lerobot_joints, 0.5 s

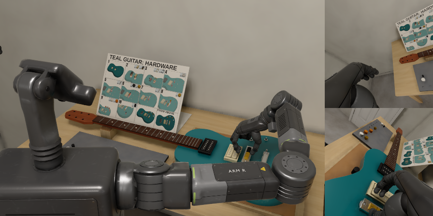R joints 72 91 -61 80 124 -86 -75, 376 -531 106, -1 -2 -100, 42 91 -2, 31, tips 15 24 124, 24 70 125, 6 70 125, -10 41 66, -21 39 60. L joints 137 51 -67 94 95 -116 46, 388 268 460, 1 -1 -100, -100 0 -1, 96, tips 15 12 123, 21 -106 124, 4 -106 125, -13 -107 122, -28 -104 102. Torso joints 228. Base. Camera -529 -263 817, 86 2 -51, 1 -100 -2
{"right_j1.pos": 72.4, "right_j2.pos": 90.9, "right_j3.pos": -61.0, "right_j4.pos": 79.8, "right_j5.pos": 124.1, "right_j6.pos": -86.3, "right_j7.pos": -75.5, "right_grip.pos": 33, "right_thumb_x.pos": 15.0, "right_thumb_y.pos": 23.8, "right_thumb_z.pos": 124.2, "right_index_x.pos": 23.8, "right_index_y.pos": 69.9, "right_index_z.pos": 125.2, "right_middle_x.pos": 6.3, "right_middle_y.pos": 70.3, "right_middle_z.pos": 125.0, "right_ring_x.pos": -9.5, "right_ring_y.pos": 40.7, "right_ring_z.pos": 66.1, "right_little_x.pos": -21.3, "right_little_y.pos": 38.9, "right_little_z.pos": 59.6, "left_j1.pos": 137.2, "left_j2.pos": 50.7, "left_j3.pos": -66.8, "left_j4.pos": 94.3, "left_j5.pos": 95.2, "left_j6.pos": -115.7, "left_j7.pos": 45.7, "left_grip.pos": 100, "left_thumb_x.pos": 15.0, "left_thumb_y.pos": 12.0, "left_thumb_z.pos": 123.1, "left_index_x.pos": 21.1, "left_index_y.pos": -105.7, "left_index_z.pos": 124.2, "left_middle_x.pos": 4.0, "left_middle_y.pos": -106.2, "left_middle_z.pos": 125.3, "left_ring_x.pos": -12.6, "left_ring_y.pos": -106.9, "left_ring_z.pos": 121.5, "left_little_x.pos": -28.2, "left_little_y.pos": -104.4, "left_little_z.pos": 102.2, "t1.pos": 227.9, "forward.pos": 0.0, "left.pos": 0.0, "turn_left.pos": 0.0}

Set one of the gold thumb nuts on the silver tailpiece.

{"right_j1.pos": 70.1, "right_j2.pos": 93.1, "right_j3.pos": -59.7, "right_j4.pos": 106.4, "right_j5.pos": 121.0, "right_j6.pos": -70.2, "right_j7.pos": -52.9, "right_grip.pos": 33, "right_thumb_x.pos": 15.2, "right_thumb_y.pos": 23.7, "right_thumb_z.pos": 124.2, "right_index_x.pos": 23.8, "right_index_y.pos": 69.8, "right_index_z.pos": 125.2, "right_middle_x.pos": 6.3, "right_middle_y.pos": 70.4, "right_middle_z.pos": 124.9, "right_ring_x.pos": -9.5, "right_ring_y.pos": 40.6, "right_ring_z.pos": 65.8, "right_little_x.pos": -21.0, "right_little_y.pos": 38.9, "right_little_z.pos": 59.4, "left_j1.pos": 137.2, "left_j2.pos": 50.6, "left_j3.pos": -66.8, "left_j4.pos": 94.3, "left_j5.pos": 95.2, "left_j6.pos": -115.6, "left_j7.pos": 45.7, "left_grip.pos": 100, "left_thumb_x.pos": 15.0, "left_thumb_y.pos": 12.0, "left_thumb_z.pos": 123.1, "left_index_x.pos": 21.1, "left_index_y.pos": -105.6, "left_index_z.pos": 124.2, "left_middle_x.pos": 4.0, "left_middle_y.pos": -106.2, "left_middle_z.pos": 125.3, "left_ring_x.pos": -12.6, "left_ring_y.pos": -106.9, "left_ring_z.pos": 121.5, "left_little_x.pos": -28.2, "left_little_y.pos": -104.4, "left_little_z.pos": 102.2, "t1.pos": 227.9, "forward.pos": 0.0, "left.pos": 0.0, "turn_left.pos": 0.0}
